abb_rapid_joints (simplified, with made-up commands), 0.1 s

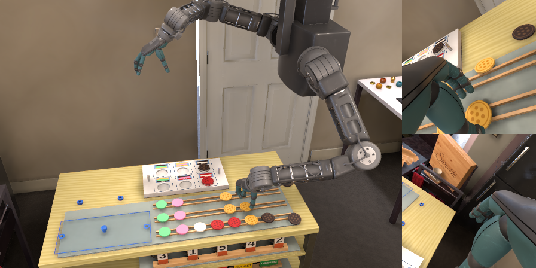R joints 107 18 -92 80 -108 79 -116, 637 -9 488, 0 0 -100, 100 0 0, 96, tips 15 -12 123, 21 106 124, 4 106 125, -13 107 122. L joints -27 42 6 110 76 -70 -76, 313 331 51, 0 1 -100, -25 97 1, 54, tips 15 -12 125, 24 -81 125, 6 -81 125, -10 -40 66. Torso joints 565. Base. Camera 674 1425 1095, -13 -83 -54, -99 16 -1
T_ROB_R: MoveAbsJ [107.0,18.1,-92.3,80.1,-107.6,78.6,-115.7], v10, fine, tool0;
T_ROB_R: g_MoveTo 96.0;
T_ROB_R: Set_thumb [14.9,-12.0,123.1];
T_ROB_R: Set_index [21.1,105.6,124.2];
T_ROB_R: Set_middle [3.9,106.3,125.3];
T_ROB_R: Set_ring [-12.6,106.7,121.6];
T_ROB_L: MoveAbsJ [-27.0,42.0,5.9,109.7,75.9,-69.5,-75.9], v10, fine, tool0;
T_ROB_L: g_MoveTo 54.5;
T_ROB_L: Set_thumb [15.2,-11.8,124.6];
T_ROB_L: Set_index [23.7,-81.3,125.4];
T_ROB_L: Set_middle [6.3,-81.1,125.5];
T_ROB_L: Set_ring [-9.9,-40.1,65.6];
Set_torso [564.7];
Set_base [0.0,0.0,0.0];

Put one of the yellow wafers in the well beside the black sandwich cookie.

T_ROB_L: MoveAbsJ [-26.2,41.5,4.9,107.9,75.5,-68.7,-76.6], v80, fine, tool0;
T_ROB_L: g_MoveTo 54.1;
T_ROB_L: Set_thumb [15.2,-11.6,124.6];
T_ROB_L: Set_index [23.7,-81.5,125.5];
T_ROB_L: Set_ring [-10.0,-40.2,65.2];
